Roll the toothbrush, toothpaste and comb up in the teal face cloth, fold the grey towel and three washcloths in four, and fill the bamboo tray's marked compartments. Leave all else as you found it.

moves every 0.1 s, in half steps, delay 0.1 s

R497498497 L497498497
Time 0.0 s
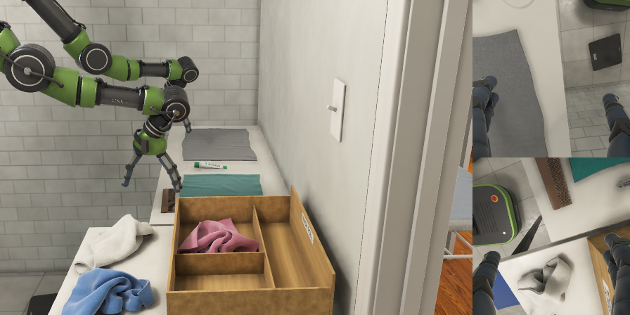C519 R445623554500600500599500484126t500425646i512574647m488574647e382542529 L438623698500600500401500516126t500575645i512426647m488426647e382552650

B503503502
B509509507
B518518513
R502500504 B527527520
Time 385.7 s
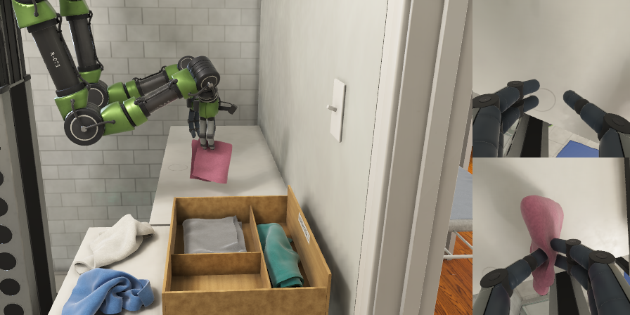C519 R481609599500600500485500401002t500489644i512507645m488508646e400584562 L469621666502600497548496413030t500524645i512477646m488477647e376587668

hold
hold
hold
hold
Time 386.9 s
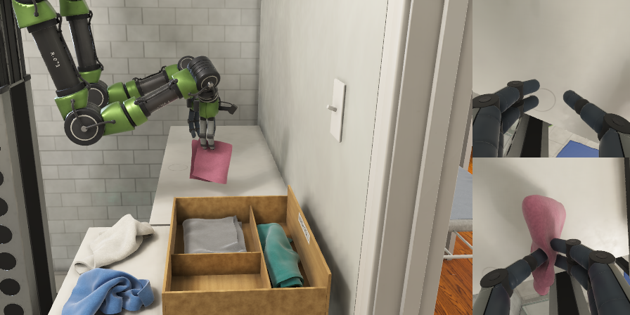C519 R481609599500600500485500401002t500489644i512507645m488508646e400584562 L468621666502600497548496413030t500524645i512477646m488477647e376587668

hold
hold
hold
hold
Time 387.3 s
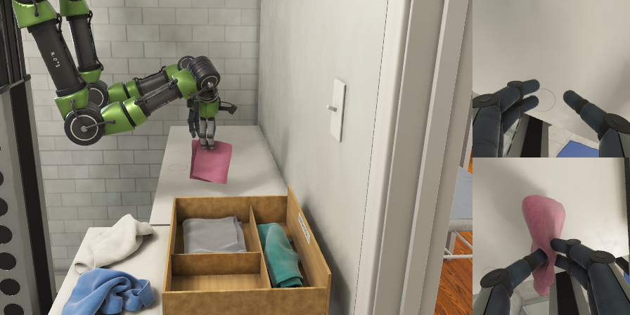C519 R481609599500600500485500401002t500489644i512507645m488508646e400584562 L469621666502600497548496413030t500524645i512477646m488477647e376587668

hold
hold
hold
hold
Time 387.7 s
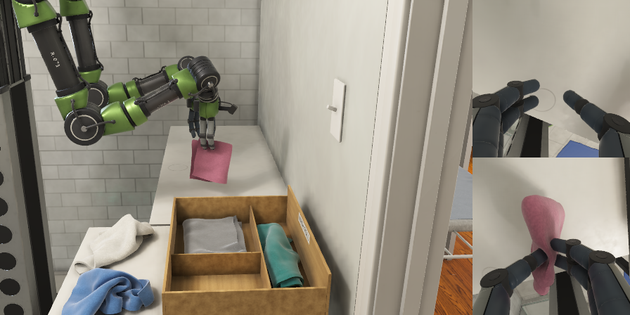C519 R481609599500600500485500401002t500489644i512507645m488508646e400584562 L469621666502600497548496413030t500524645i512477646m488477647e376587668

R495484482500508500500
R491468465500516500500
R489452447500522500500
R486446438499526501500
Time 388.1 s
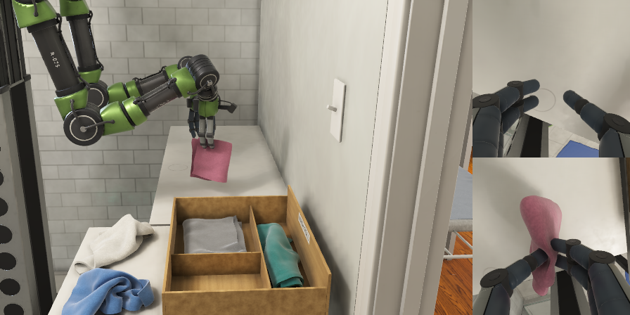C519 R481607597500600500481500402002t500489644i512507645m488508646e400584562 L469621666502600497548496413030t500524645i512477646m488477647e376587668

R485444430499528501500
R482444424499530501500
R480446417500532500500
R477452412500534500500
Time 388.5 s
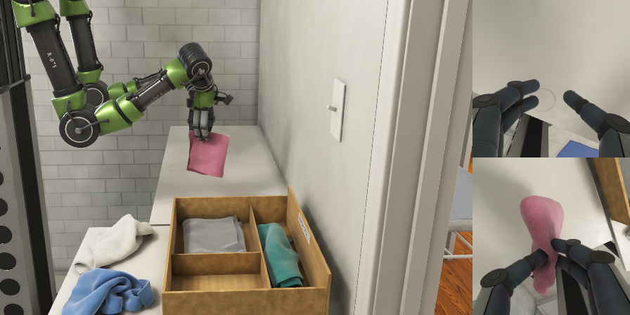C519 R479598585500600500466500406001t500489644i512507645m488508646e399584559 L468621666502600497548496413030t500524645i512477646m488477647e376587668

R474462404500536500500i500479489
R472472397499538501500
R468480390499540501500
R463482386499540501500
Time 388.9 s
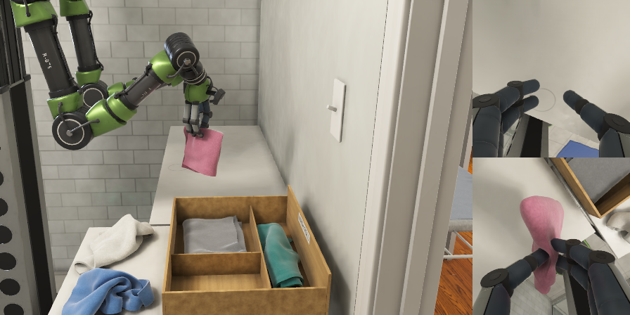C519 R475591569500600501447501415001t500489644i512507645m488508646e396585556 L468621666502600497548496413030t500524645i512477646m488477647e376587668

R460486380499540499500
R456488376497540500500
R456490370497540500500
R457490369499540501500
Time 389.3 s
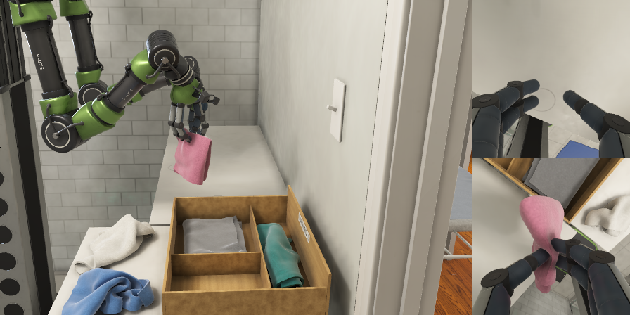C519 R469588549500600501429501430001t500489644i512507645m488508646e391586553 L469621666502600497548496413030t500524645i512477646m488477647e376587668

R461492367499538501500
R465496369499536501500
R470500367497534500500
R471502368497534500500
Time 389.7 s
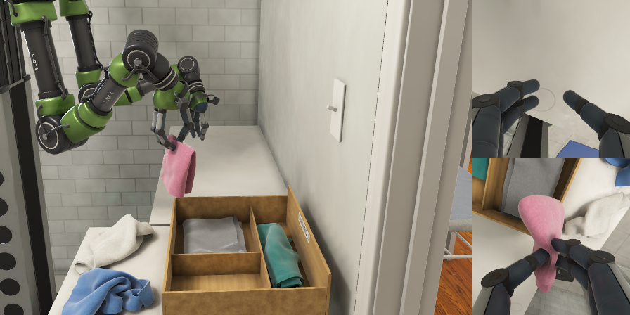C519 R463587527500600501415500448001t500490644i512507645m488508646e390586549 L468621666502600497548496413030t500524645i512477646m488477647e376587668

R475504370497532500500
R477508371499530501500
R480512374499526501500t500527483
R481512378497524500500
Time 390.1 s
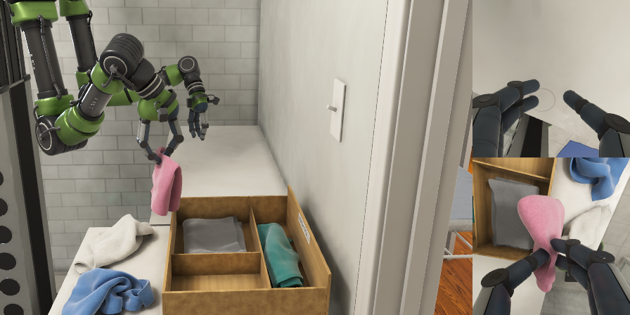C519 R459588504500600501406500465001t500490644i512507645m488508646e391585543 L469621666502600497548496413030t500524645i512477646m488477647e376587668

R486514385499524499500
R492514390499522499500
R496514397499520499500
R500516402497518500500
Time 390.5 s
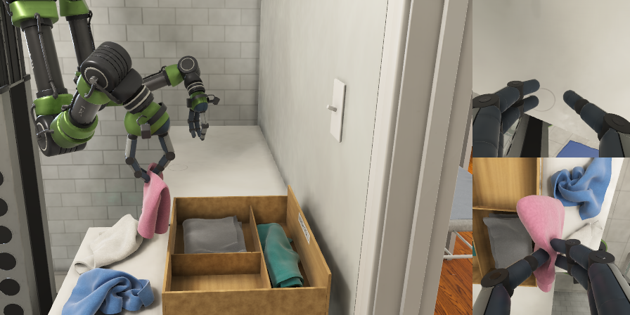C519 R456591484500600501402500478000t500490644i512507645m488508646e394583534 L469621666502600497548496413030t500524645i512477646m488477647e376587668

R501518412497516500500
R503522419497516500500
R502522429499514499500
R501520439500512500500
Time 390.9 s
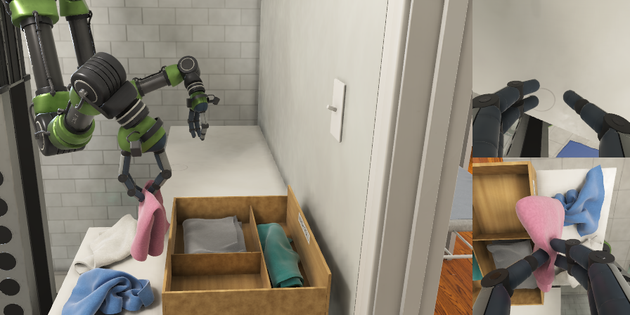C519 R457594468500600501401500488000t500490644i512507645m488508646e397580527 L469621666502600497548496413030t500524645i512477646m488477647e376587668

R499512459
hold
R498500496
hold
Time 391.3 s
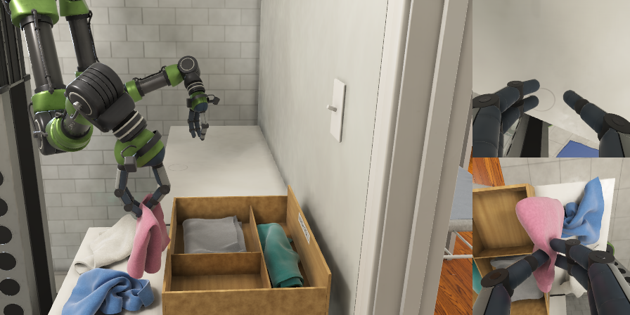C519 R458597459499600501400500493000t500490644i512507645m488508646e398578522 L469620666502600497548496413030t500524645i512477646m488477647e376587668

hold
hold
hold
R497496503
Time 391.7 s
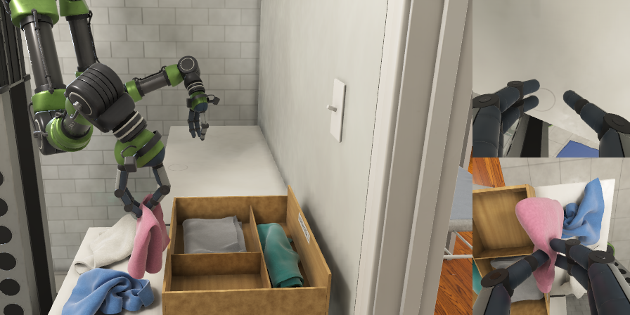C519 R458597459500600501400500493000t500490644i512507645m488508646e398578523 L469621666502600497548496413030t500524645i512477646m488477647e376587668

hold
hold
hold
R497498503
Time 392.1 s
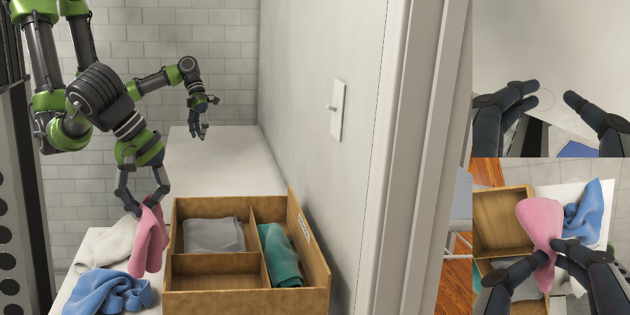C519 R458597459500600501400500493000t500490644i512507645m488508646e398578523 L469621666502600497548496413030t500524645i512477646m488477647e376587668

hold
hold
R487508502499502499500
R480518501
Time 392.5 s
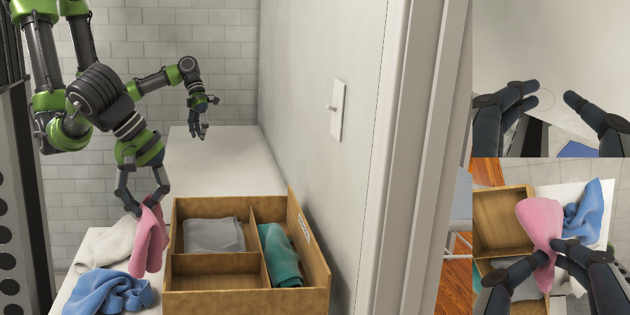C519 R458597459500600501400500493000t500490644i512507645m488508646e398578523 L469621666502600497548496413030t500524645i512477646m488477647e376587668

R477530501497500500500
R486534501497500500500
R503538503
R521536503
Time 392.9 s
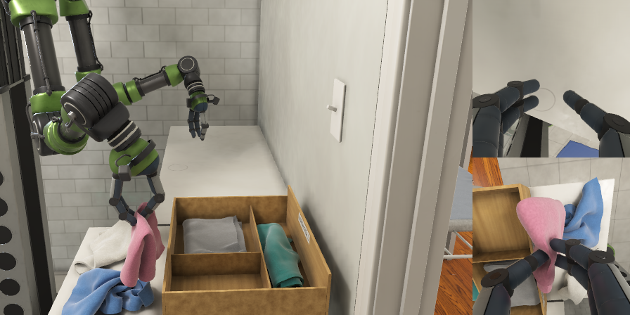C519 R455602459500600500400500493000t500490644i512507645m488508646e395580525 L468620666502600497548496413030t500524645i512477646m488477647e376587668

R541530505
R557520506
R563516505
R564516507
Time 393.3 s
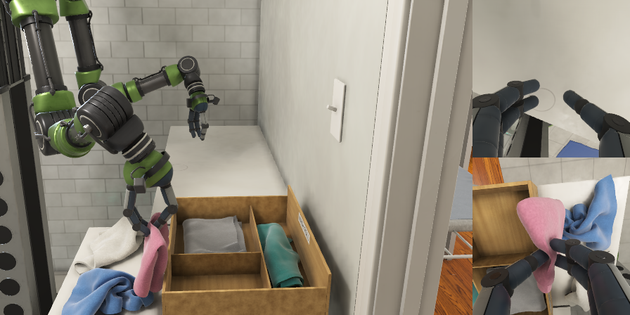C519 R462607460499600500400499493000t500490644i512507645m488508646e397579526 L469621666502600497548496413030t500524645i512477646m488477647e376587668

R561522507
R560526506
R557532506
R554534506
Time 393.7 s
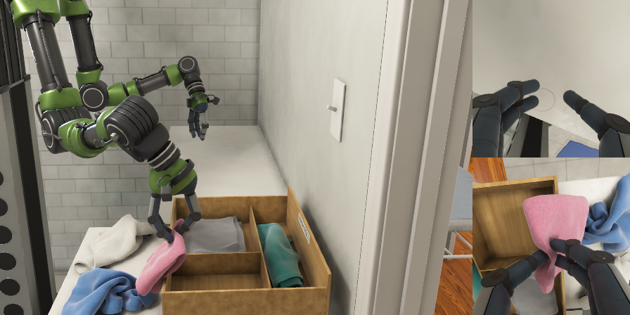C519 R473612460499600500400499493000t500490644i512507645m488508646e402577524 L469621666502600497548496413030t500524645i512477646m488477647e376587668

R551536506
R546534506
R541532505
R537530504
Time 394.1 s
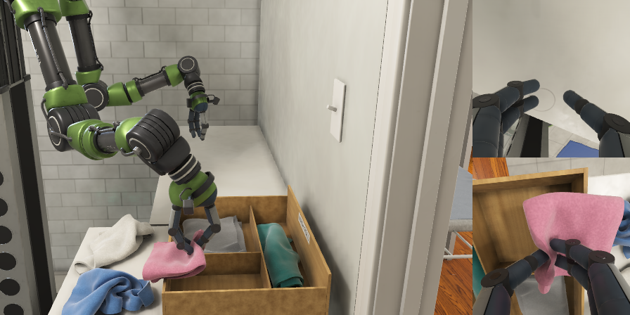C519 R482618461499600500400499493000t500490644i512507645m488508646e406576523 L469621666502600497548496413030t500524645i512477646m488477647e376587668

R531528504
R527522506
R517514505
hold
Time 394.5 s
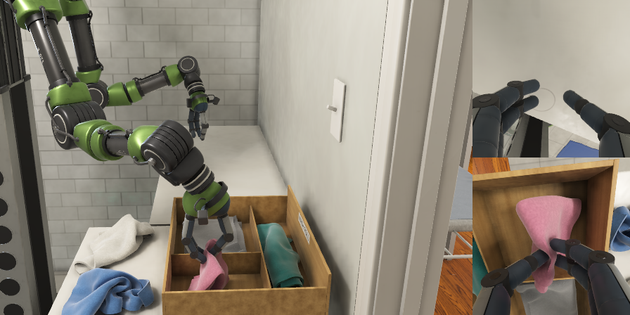C519 R488623462499600500400499493000t500490644i512507645m488508646e410574522 L469621666502600497548496413030t500524645i512477646m488477647e376587668

hold
hold
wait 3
R507504501
R517512502501500499500
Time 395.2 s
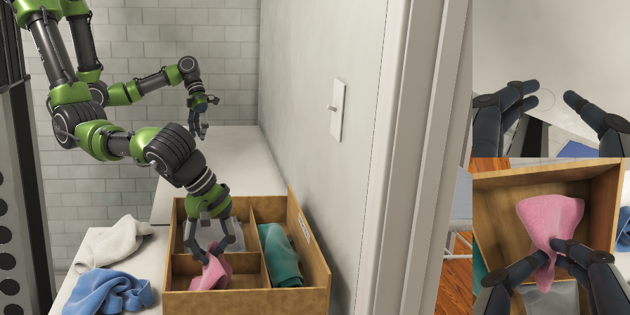C519 R489624462500600499400500493000t500490644i512507645m488508646e410574522 L469621666502600497548496413030t500524645i512477646m488477647e376587668

R527522503
R533528503
R533532503
R530538503
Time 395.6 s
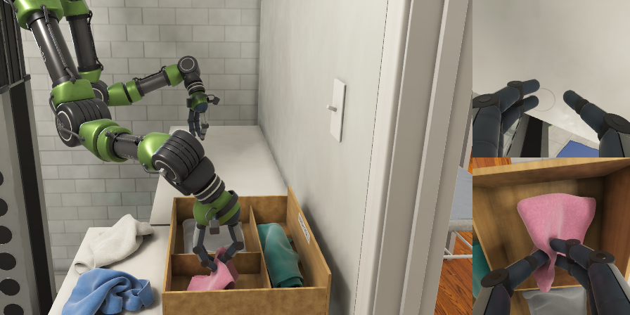C519 R494628462500600500400500493000t500490644i512507645m488508646e413572521 L469621666502600497548496413030t500524645i512477646m488477647e376587668

R526540502
R521542503
R516538503
R510532504
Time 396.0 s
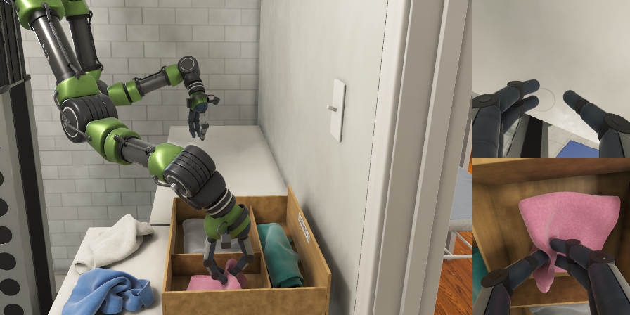C519 R498636462500600500400500492000t500490644i512507645m488508646e417569519 L469621666502600497548496413030t500524645i512477646m488477647e376587668

R506520503
hold
hold
hold
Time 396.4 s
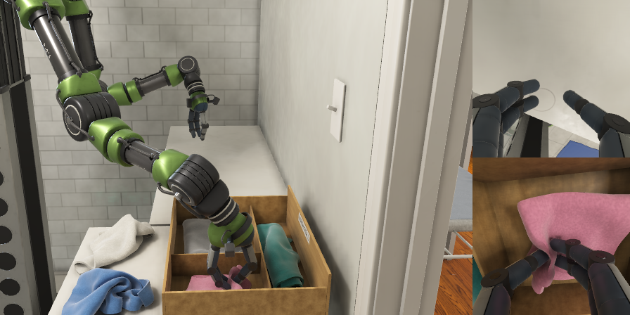C519 R500639462500600500400500492000t500490644i512507645m488508646e419568518 L468621666502600497548496413030t500524645i512477646m488477647e376587668

R497500503500502497500
R500502503500502494500
R503506503501500490500
R506508500499500489500
R506510503501500487500
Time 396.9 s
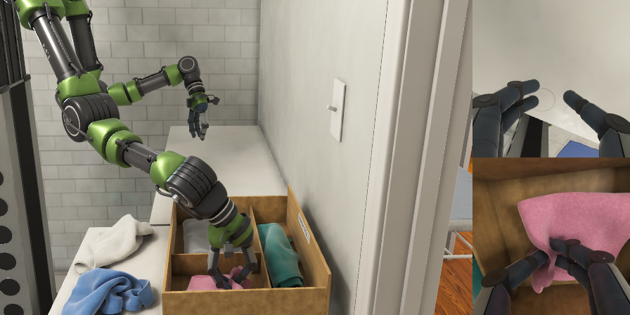C519 R500640462504600500400504493000t500490644i512507645m488508646e418568518 L468621666502600497548496413030t500524645i512477646m488477647e376587668

R506510503501502487500
R506508503499502489500
R503506503501500493500
hold
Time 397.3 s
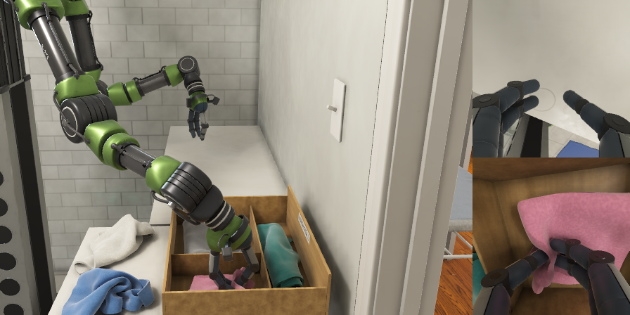C519 R502641462510599500401510493000t500490644i512507645m488508646e417569518 L468620666502600497548496413030t500524645i512477646m488477647e376587668

hold
hold
R499498501
hold
hold
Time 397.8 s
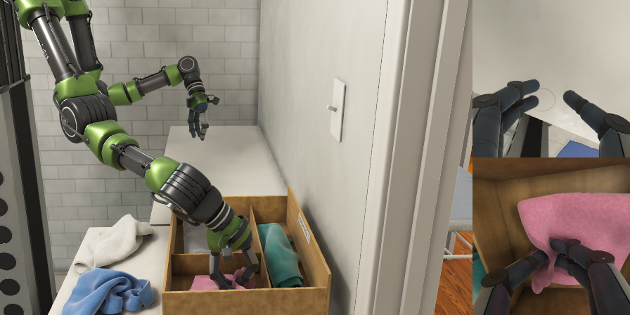C519 R502641462511599501401511493000t500490644i512507645m488508646e417569518 L468621666502600497548496413030t500524645i512477646m488477647e376587668

hold
R499498501
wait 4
Rt500524486i500482491m500480490
Rt500511494i500494496m500492495
Rt500495501i500508501m500507500
Rt500490502i500513502m500512501
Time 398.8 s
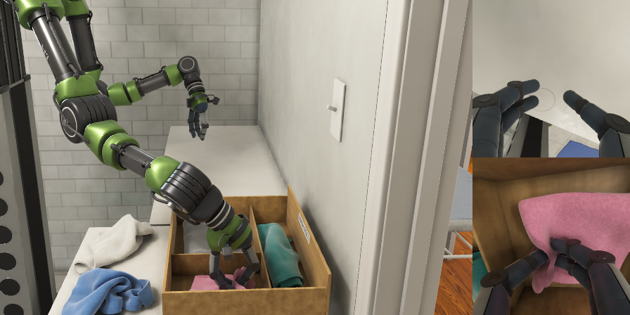C519 R502641462511599501401511493002t500489644i512508645m488509646e417569518 L468621666502600497548496413030t500524645i512477646m488477647e376587668

Rt500489502i500513501m500512501
Rt500490501i500511501m500511501
Rt500495501i500509501m500508501
Rt500499500i500507501m500506501
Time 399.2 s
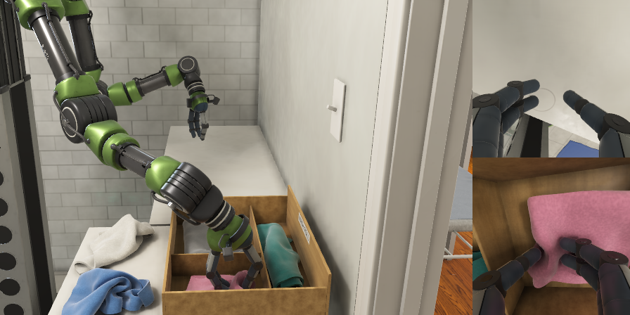C519 R502641462511599501401511493027t500477646i512521646m488521646e417569518 L469621666502600497548496413030t500524645i512477646m488477647e376587668

Rt500502500i500503501m500503501
Rt500508497i500495499m500496499
Rt500513495i500490497m500490497
Rt500515494i500487496m500487496
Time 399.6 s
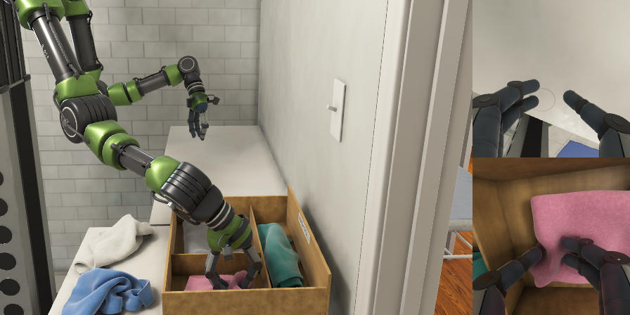C519 R502641462511599501401511493022t500481644i512520646m488520646e417569518 L468621666502600497548496413030t500524645i512477646m488477647e376587668

Rt500509497i500491498m500491498
Rt500502500i500496500m500497500
Rt500499502i500499501m500499501
Rt500498502i500500501m500500501
Rt500498502i500500501m500501501
Rt500498501i500500501
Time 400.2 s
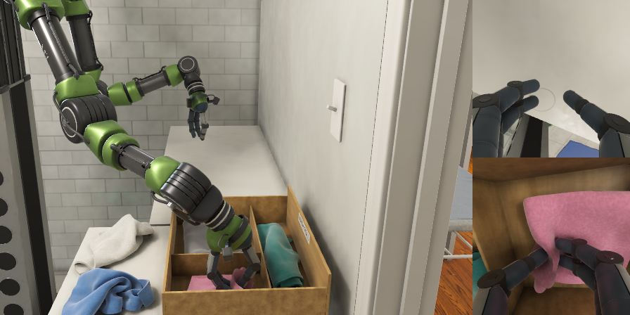C519 R502641462511599501401511493010t500487643i512514645m488514645e416569518 L469621666502600497548496413030t500524645i512477646m488477647e376587668

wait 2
R497500503498500496500t500498501i500502500m500502501
R496500504501500490500t500495501i500505500m500505501
R496500504501500484500t500492501i500508501m500508501
R499496504501500482500t500493501i500508501m500508501
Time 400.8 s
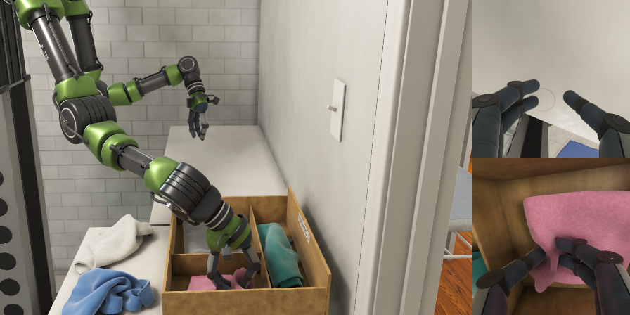C519 R502641462513599501401513493015t500483645i512515646m488515646e416570519 L469621666502600497548496413030t500524645i512477646m488477647e376587668

R500494503501500482500i500508501m500508501
R503492503502500483500i500507501m500507501
R507490501501500484500t500499500i500507501
R507490501499500486500
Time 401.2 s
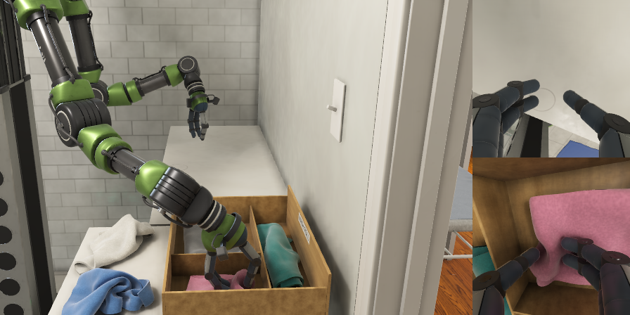C519 R503640463524597502403524493029t500477646i512522646m488523646e412572520 L468621666502600497548496413030t500524645i512477646m488477647e376587668

R509490502501500487500m500503501
R509490502502500489500
R511490502501500490500m500500501
R510490501500500492500i500499500m500499500
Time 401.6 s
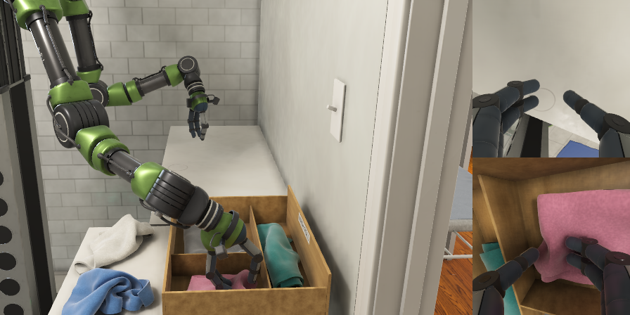C519 R505638463531595502405531493033t500476646i512526647m488526647e411573521 L468621666502600497548496413030t500524645i512477646m488477647e376587668

R509488502m500498500
R507488501i500497500m500497499
R506486503
R506484503
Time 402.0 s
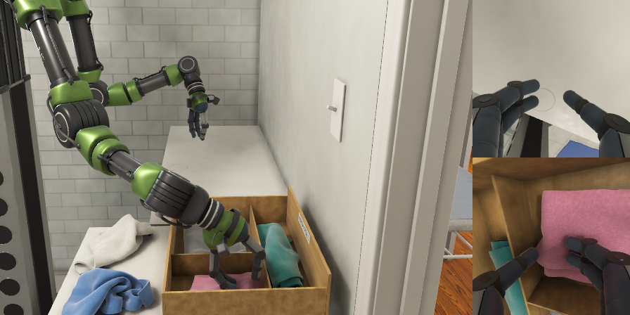C519 R506637463534594502406534493032t500476646i512525647m488525647e411573521 L469621666502600497548496413030t500524645i512477646m488477647e376587668

R504484504
R503484503i500499500
R501484501
R501484501
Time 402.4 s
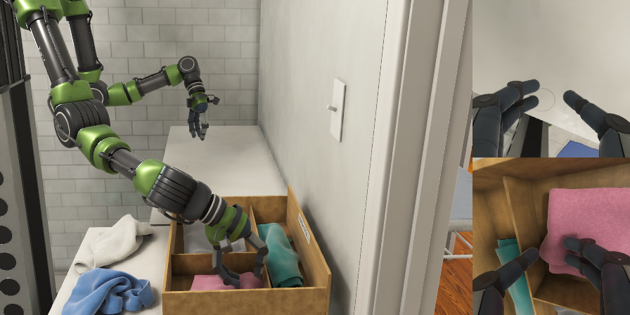C519 R508635463534594502406534493030t500476646i512524647m488524647e412572521 L469621666502600497548496413030t500524645i512477646m488477647e376587668

R500486503
hold
hold
hold
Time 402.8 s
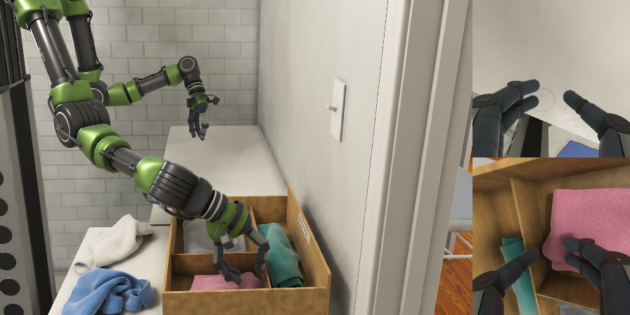C519 R508633463534594502406534493030t500476646i512523647m488524647e412573521 L469621666502600497548496413030t500524645i512477646m488477647e376587668

R490464499501498511500
R479430497500498524500
R457406494496500537500
R432408495496500543500
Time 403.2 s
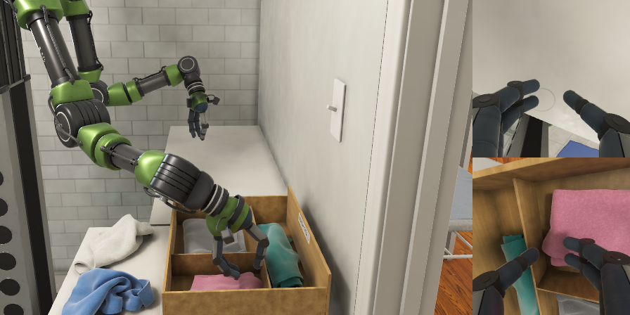C519 R507628463529596502405529492030t500476646i512523647m488524647e412572521 L469621666502600497548496413030t500524645i512477646m488477647e376587668

R411422494498502541500
R405440495499502537500
R428464496
R460482499499500513500
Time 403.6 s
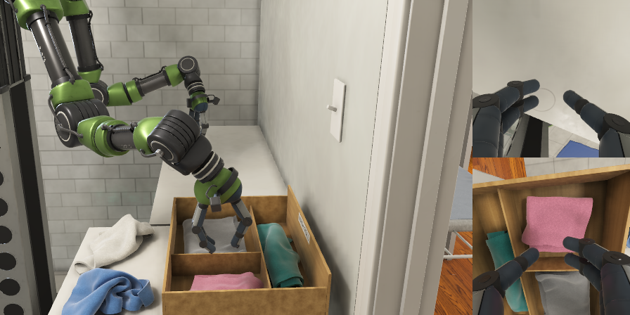C519 R494615462506600500400506493030t500476646i512523647m488523647e412572521 L469621666502600497548496413030t500524645i512477646m488477647e376587668

R484494499
hold
hold
hold
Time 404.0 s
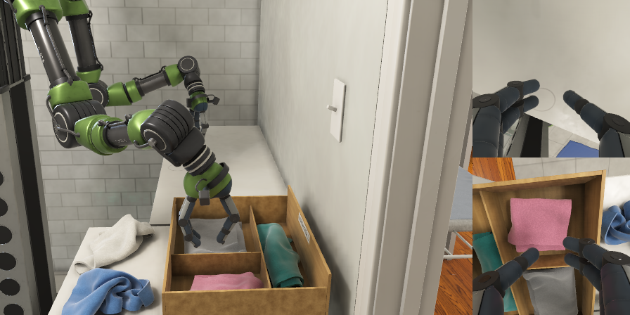C519 R489613461501600500400501493030t500476646i512523647m488523647e411573521 L469621666502600497548496413030t500524645i512477646m488477647e376587668

R475488501t500495500i500505500m500504500
R450480501501502501500
R423472498i500504500
R409470499500504503500
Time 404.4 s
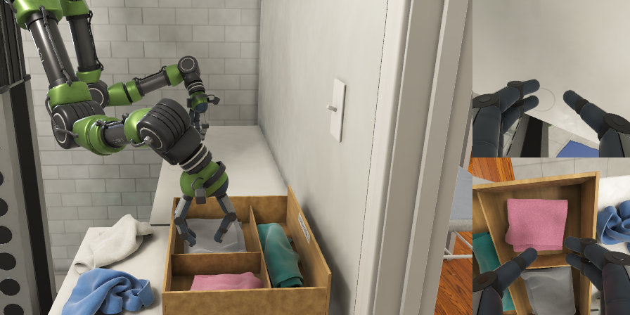C519 R486612461500600500400500493036t500473646i512526647m488526647e409574521 L469621666502600497548496413030t500524645i512477646m488477647e376587668

R394472498499504501500
R387478500499504501500
R381486500500506500500
R380494502501506501500
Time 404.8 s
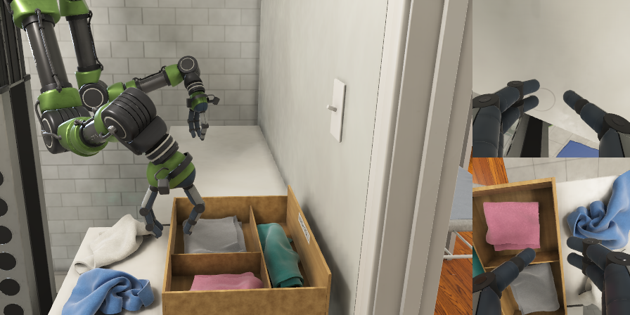C519 R466607460500600500400500495039t500471646i512528647m488527647e398579526 L468621666502600497548496413030t500524645i512477646m488477647e376587668

R384500503501506501500
R391502504501506501500
R404504505501506501500
R418504504
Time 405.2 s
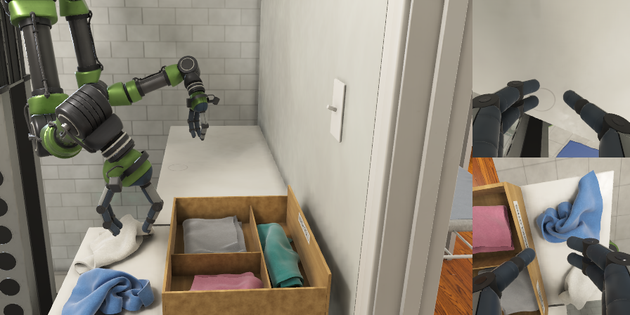C519 R449607460500600500400500499039t500471646i512528647m488527647e391582530 L468620666502600497548496413030t500524645i512477646m488477647e376587668

R446504503499504501500
R473500503499502501500
R492500503
hold
